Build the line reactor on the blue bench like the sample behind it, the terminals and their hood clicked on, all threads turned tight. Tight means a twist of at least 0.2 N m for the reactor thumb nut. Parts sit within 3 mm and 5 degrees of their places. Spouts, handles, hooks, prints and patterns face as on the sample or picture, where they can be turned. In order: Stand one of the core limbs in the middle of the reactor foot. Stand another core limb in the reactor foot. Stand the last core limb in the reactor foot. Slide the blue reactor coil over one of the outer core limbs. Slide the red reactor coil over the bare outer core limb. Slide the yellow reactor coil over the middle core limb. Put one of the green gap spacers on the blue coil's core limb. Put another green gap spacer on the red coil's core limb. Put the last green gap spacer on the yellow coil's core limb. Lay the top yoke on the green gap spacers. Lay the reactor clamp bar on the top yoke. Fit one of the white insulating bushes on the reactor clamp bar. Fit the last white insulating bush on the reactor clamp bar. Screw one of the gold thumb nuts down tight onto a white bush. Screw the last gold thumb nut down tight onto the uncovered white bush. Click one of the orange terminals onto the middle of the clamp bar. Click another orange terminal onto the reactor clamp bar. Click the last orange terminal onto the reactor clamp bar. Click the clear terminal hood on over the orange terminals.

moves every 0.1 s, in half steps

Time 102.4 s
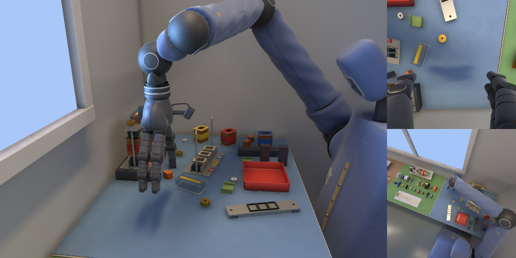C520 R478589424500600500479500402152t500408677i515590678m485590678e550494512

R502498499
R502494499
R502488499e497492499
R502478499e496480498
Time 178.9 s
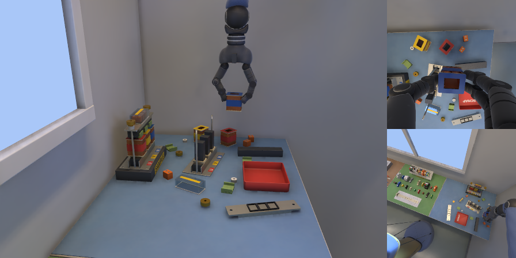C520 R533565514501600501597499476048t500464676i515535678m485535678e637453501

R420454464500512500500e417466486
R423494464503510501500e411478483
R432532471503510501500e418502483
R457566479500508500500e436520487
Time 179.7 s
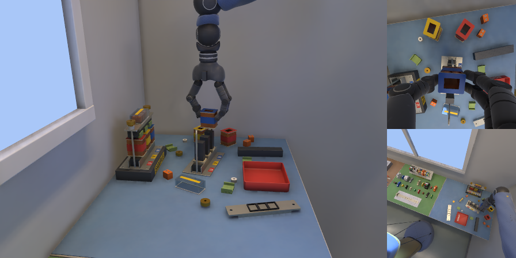C520 R512580506502600502594499467048t500464676i515535678m485535678e613453496

R504502495
hold
hold
R502500499498502501500
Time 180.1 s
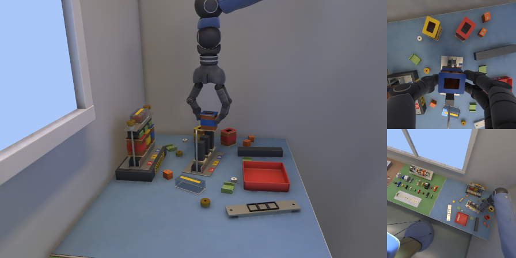C520 R513581506501600502594500467048t500464676i515535678m485535678e613454496

R503504498497502502500
R503502498
R502500496
R502500496
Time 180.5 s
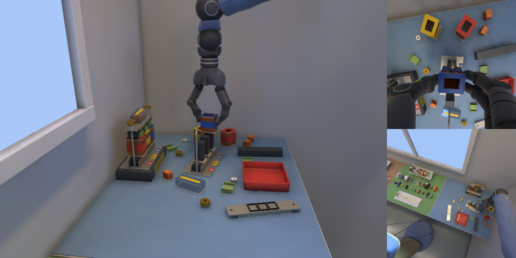C520 R513584506500600500594500466048t500464676i515535678m485535678e613455496

R501500497
R501498497
hold
hold
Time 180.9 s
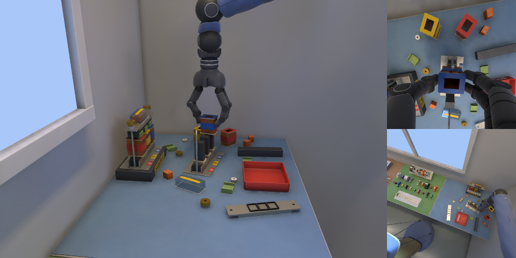C520 R513585506500600500594500466048t500464676i515535678m485535678e613455496

hold
R502512496
R502530496
R502542499
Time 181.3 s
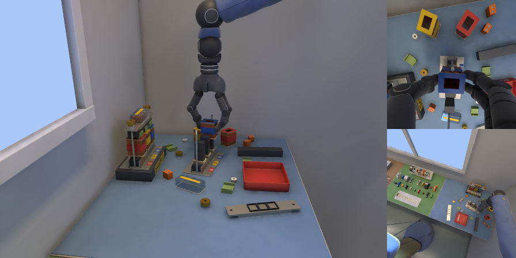C520 R513590506500600500594500466048t500464676i515535678m485535678e612457496

R502542499
R502536496
R502524496e481512495
R502512496e484506496
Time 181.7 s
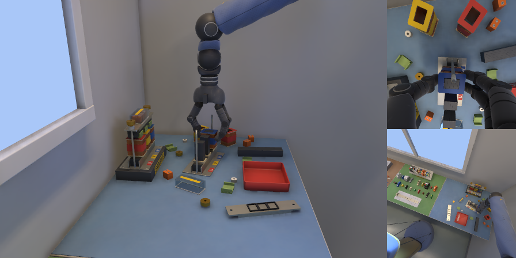C520 R513598506501600500594499466048t500464676i515535678m485535678e609460495

R501504497
hold
R501494497
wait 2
Rt500509498i500492499m500493499
Rt500499500i500499500m500499500
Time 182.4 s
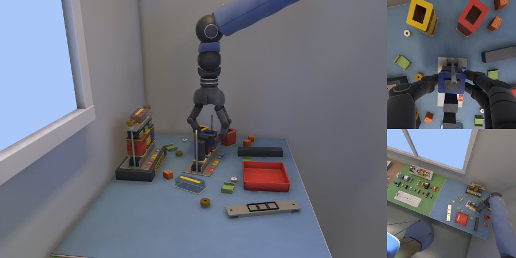C520 R513600506500600500594500466049t500464676i515535678m485535678e608461495

R502490496t500499500i500502500m500501500
R502488496t500498500i500503500m500503500
R501482497t500497500i500504500m500504500
R504474500500498500500t500492500i500507500m500508500
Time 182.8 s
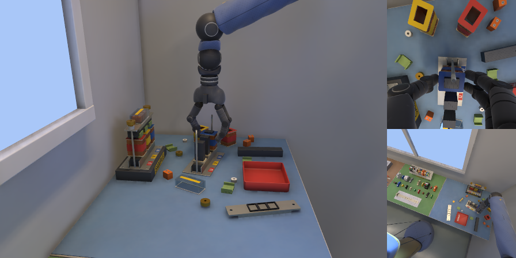C520 R512598506500600500594500466055t500461677i515538678m485538678e609460495

R509466507500490500500
R514464515500482500500
R520470523500476500500
R525478530500470500500
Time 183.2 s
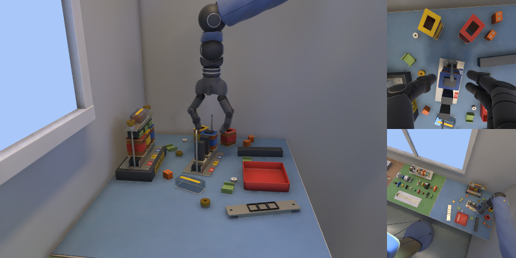C520 R514592509500600500597500476067t500454677i515544678m485544678e613457496

R526488531499466498500
R523496531499466498500
R523502531500466500500
R526504531503466501500
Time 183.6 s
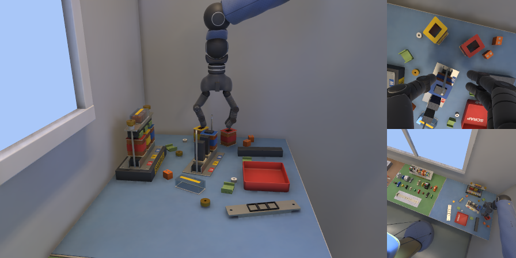C520 R520591517500600499600500505068t500454677i515544678m485545678e617456497

R526506531502468499500
R525508530500468500500e496498498
R525508530500466500500
R523506531500466500500
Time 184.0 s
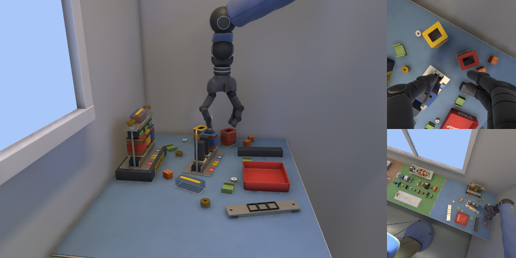C520 R525593524501600500595499530068t500454677i515544678m485545678e619456498

R523508531500466500500
R525508530501466502500e508520502
R526510531501468502500e508522502
R525512530500470500500
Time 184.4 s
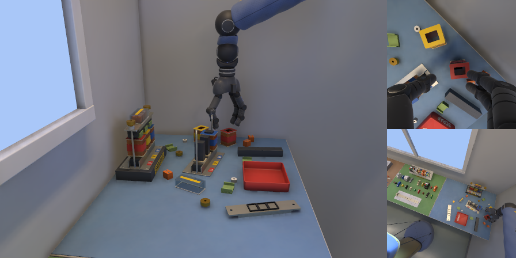C520 R530595531500600500586500551068t500454677i515544678m485545678e622458499

R516512523500474500500
R512512516502482499500
R509508507502490499500
hold
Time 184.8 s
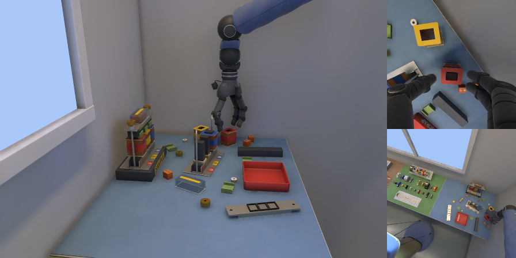C520 R533599536501600500575499566068t500454677i515544678m485545678e621459498

hold
R502494496
hold
hold
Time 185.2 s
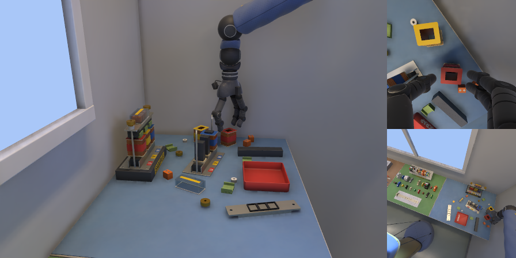C520 R533599536501600500575499566068t500454677i515544678m485545678e622459498

R502508496
R502518496501500502500
R502524496
R503524498
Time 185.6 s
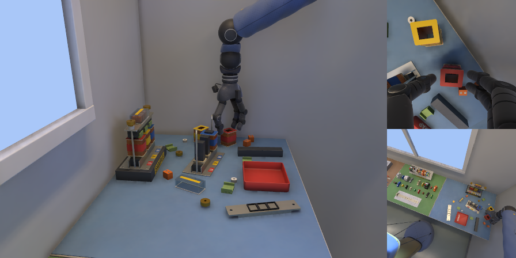C520 R533603536501600500575500566068t500454677i515544678m485545678e621460498

R502520499
R502516496
R502510496
R501504497
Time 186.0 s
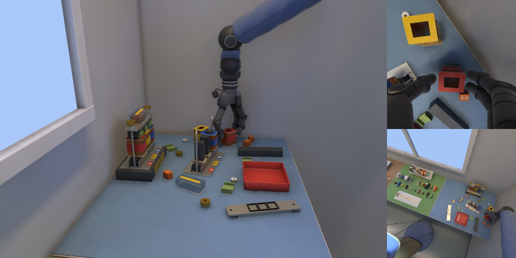C520 R533608536501600500575500566068t500454677i515544678m485545678e619462498

R501500497
R502498496
hold
hold
Rt500504500i500496500m500496500
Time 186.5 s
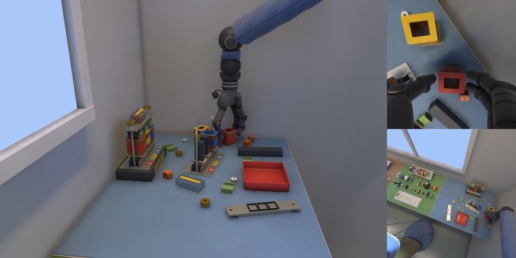C520 R533608536500600500575500566068t500454677i515544678m485544678e619462498

Rt500512500i500489500m500488500
Rt500508499i500494499m500494499
Rt500502500i500498500m500498500
Rt500503500i500498500m500498500
Rt500516497i500487498m500487498
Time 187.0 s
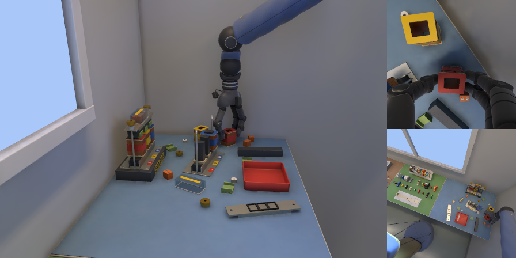C520 R533608536500600500575500566052t500463677i515537678m485537678e619462498

Rt500529491i500477494m500478494
Rt500534487i500473492m500474492
Rt500530489i500476493m500477493
Rt500529490m500477494
Rt500527491i500478494m500478494
Rt500526491m500479494
Rt500525492i500479495m500480495
Ri500480495
Rt500524492
hold
R503492498m500481495
hold
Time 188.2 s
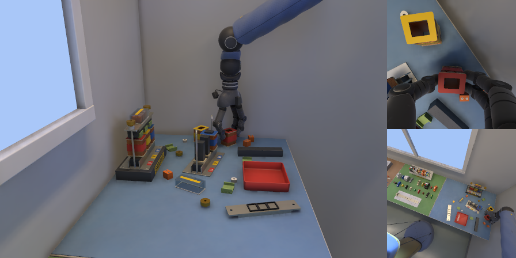C520 R534608536501600500575500566048t500465676i515535678m485535678e619462498

R501494497
hold
hold
R500466493500504500500
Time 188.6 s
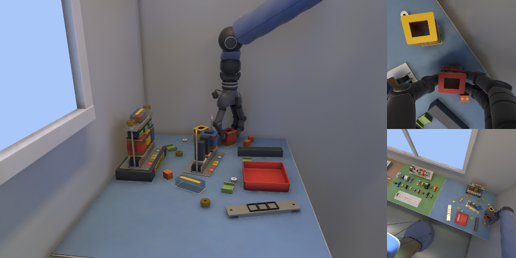C520 R533608536501600500576499565048t500465676i515535678m485535678e619462498

R496438486500508500500
R488414472500514500500
R483400459500520500500
R479396452500524500500
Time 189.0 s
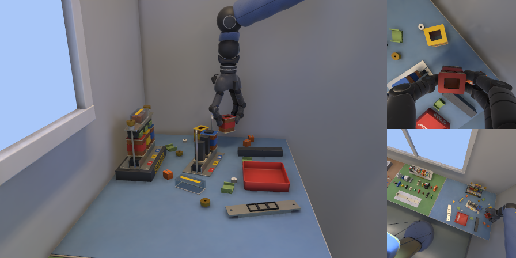C520 R530590529500600501583500555048t500465676i515535678m485535678e625457499

R479400452500526500500e499470498
R476402452499524498500
R473404451499526498500
R472426445500530500500
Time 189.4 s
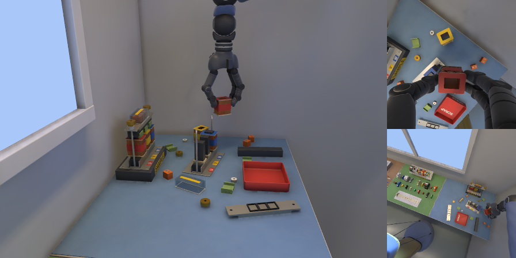C520 R524570519500600501593500537048t500465676i515535678m485535678e627451499

R469448437500534500500
R466474432499534498500
R466494432499534498500
R467512433500536500500e460504491
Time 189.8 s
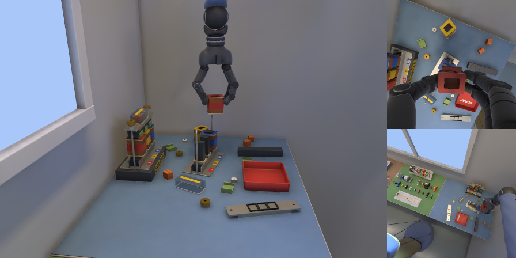C520 R518567507501600501599499515048t500465676i515535678m485535678e621450498

R467518433500536500500e457506491
R468520431498536501500e453510488
R469522432498536501500e456512489
R470524434501534502500e455514487
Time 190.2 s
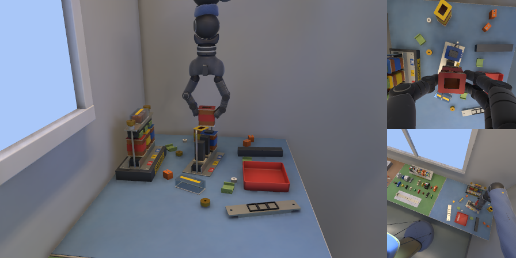C520 R509574491501600501599499483048t500465676i515535678m485535678e612451496

R469522437501532502500
R478528450500526500500
R486530464500518500500
R494518482
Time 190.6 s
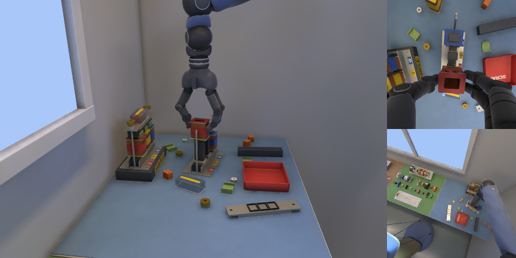C520 R504581481501600501594499467048t500465676i515535678m485535678e604454494

R500500493499502503500
R503492498
R503492498500500500500
hold
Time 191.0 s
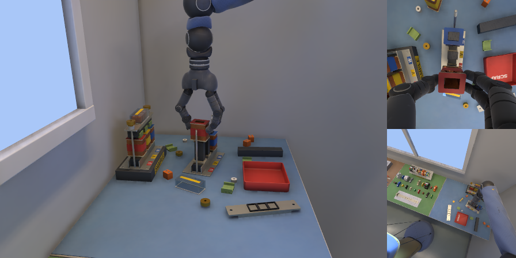C520 R504581481500600501594500466048t500465676i515535678m485535678e604455494

hold
R501500497
R502504499
R503504498
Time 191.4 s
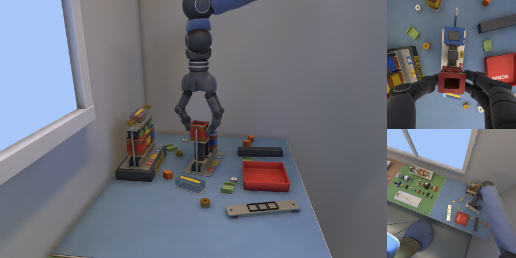C520 R504583481501600501594500466048t500465676i515535678m485535678e604455493

R502502496
R502500496
R501500497
hold
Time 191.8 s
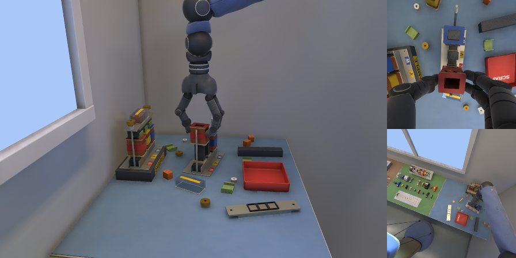C520 R504584481501600501594500466048t500465676i515535678m485535678e603456493

hold
hold
R502510499498500501500
R502530499
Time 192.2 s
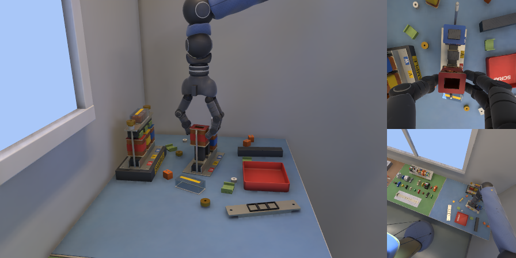C520 R504587481500600500594500466048t500465676i515535678m485535678e603457493

R502542496
R502544496
R502536499e483516494
R503526498
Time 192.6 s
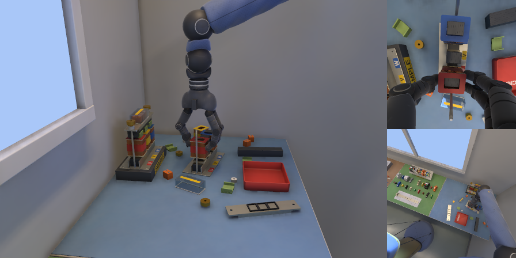C520 R504597482501600500594500466048t500465676i515535678m485535678e601461492

R502512496
R502506496
hold
hold
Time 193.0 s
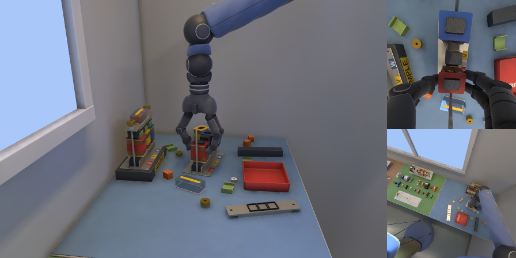C520 R504600481500600500594500466048t500465676i515535678m485535678e600462492

hold
R501494497t500518495i500485496m500485497
R501492497t500506499i500495499m500495499
R502490496t500499500i500501500m500501500
R502488496t500498500i500502500m500502500
R501488497t500497500i500503500m500503500
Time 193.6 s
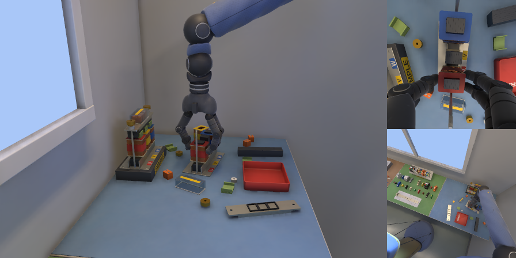C520 R504599481500600500594500466052t500462677i515537678m485537678e600462492

R502488499t500497500i500504500m500504500
R502484499t500492500i500507500m500508500
R502476499m500506500
R504466507500508500500i500504500
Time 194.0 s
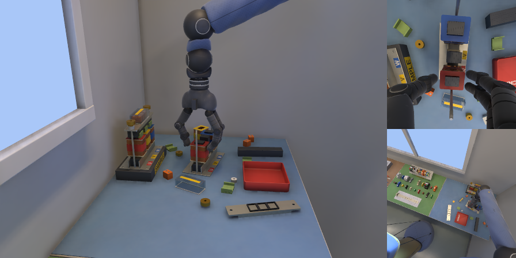C520 R504596481500600500594500466065t500456677i515543678m485543678e601461492

R504460519502518499500
R503466528502526499500
R503474536502532499500
R504484537502534499500
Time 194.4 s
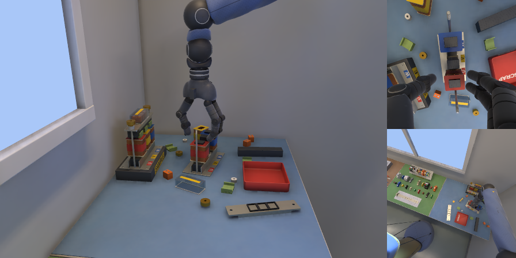C520 R504589488500600501586500449068t500454677i515544678m485544678e604459493

R503488536503536501500
R503492536503536501500e495498499
R502492538503534501500e492498498
R503492536503534501500e493510500
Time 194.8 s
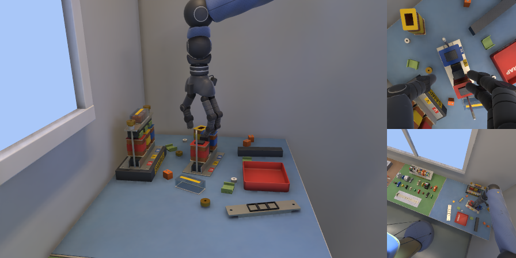C520 R504588497501600502569501428068t500454677i515544678m485544678e604459494

R503494536503534501500e495514499
R504496537503534501500e493508497
R504496537503534501500
R503496536503534501500
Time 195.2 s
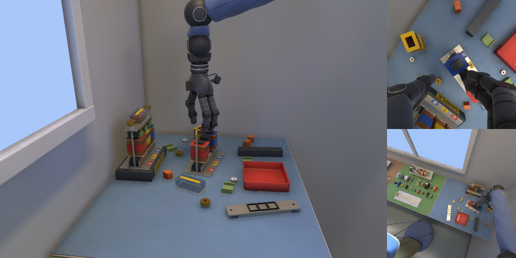C520 R505587506501600504548503412068t500454677i515544678m485544678e605460494

R501496537504536502500
R503496536504536502500
R504494537503534501500
R504494537503534501500
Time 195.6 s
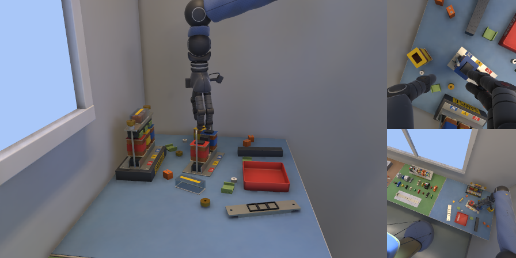C520 R505587513501600505525504403068t500454677i515544678m485544678e604461494

R503498536504534502500
R503502536504534502500
R504504537504534502500
R503506536502534503500
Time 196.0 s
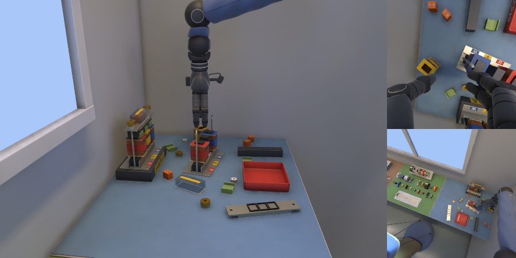C520 R505588523502600507496507400068t500454677i515544678m485544678e603463493

R503508536502534503500
R504512537504534502500e478514490
R502512538504534502500
R502512538504534502500
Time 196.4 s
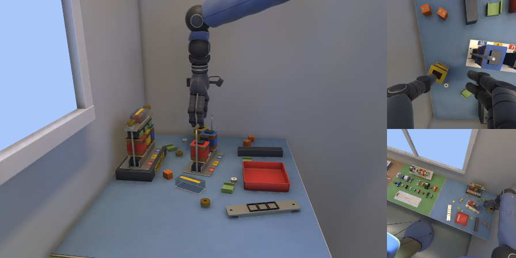C520 R506592532502600508469508405068t500454677i515544678m485544678e601466492

R503514536504534502500
R504516535504534502500
R503516533503534505500
R502518527502528503500
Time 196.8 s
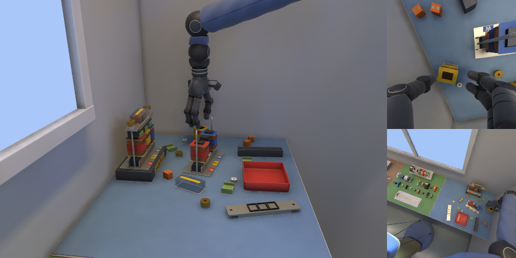C520 R506596541502600509445509417068t500454677i515544678m485544678e598470491

R504518519503518501500
R501508509503510501500
hold
hold
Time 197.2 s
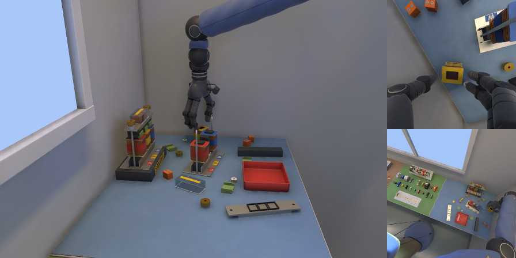C520 R506599544502600510438509422068t500454677i515544678m485544678e595472489

hold
R504506495
R504518495
R502524496
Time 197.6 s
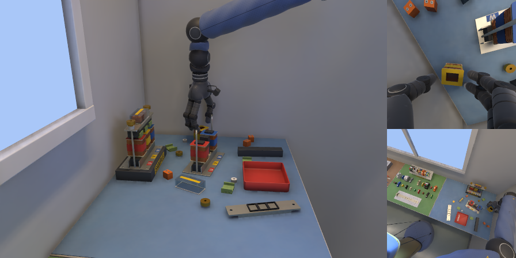C520 R506601544503599510438509422068t500454677i515544678m485544678e595474489

R501524497
R502522496
R502518496501498502500
R501510497
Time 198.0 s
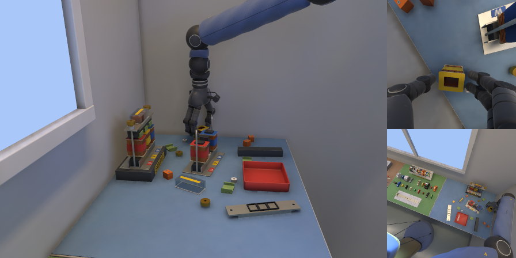C520 R506607544502599510438509422068t500454677i515544678m485544678e594477488

R502504496
hold
hold
hold
Rt500509500i500492500m500492500
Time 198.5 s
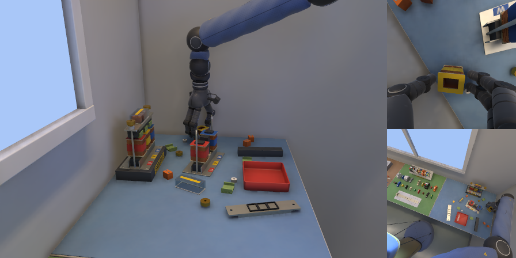C520 R506608544502599510438509422068t500454677i515544678m485544678e594477488

Rt500503500i500498500m500498500
Rt500514497i500489498m500489498
Rt500505500i500495500m500495500
Rt500504500i500495500
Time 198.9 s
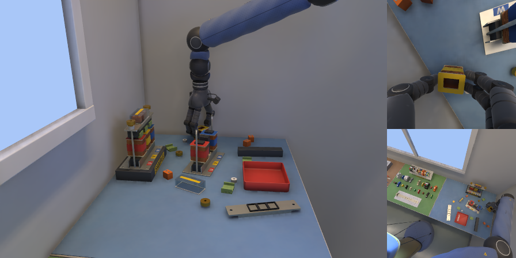C520 R506608544502599510438509422052t500463676i515537677m485537677e594477488

Rt500505500i500496500m500497500
Rt500519495i500487497m500487497
Rt500531489i500477493m500477493
Rt500533488i500475493m500475493
Rt500533488i500474493m500474493
Rt500532488
Ri500475493m500475493
Rt500531489m500476494
R502482492500504500500
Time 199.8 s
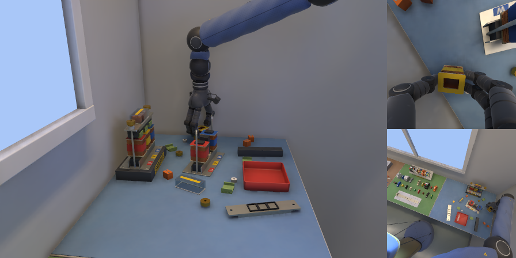C520 R506608544502599510438509422048t500465676i515535677m485535677e594477488

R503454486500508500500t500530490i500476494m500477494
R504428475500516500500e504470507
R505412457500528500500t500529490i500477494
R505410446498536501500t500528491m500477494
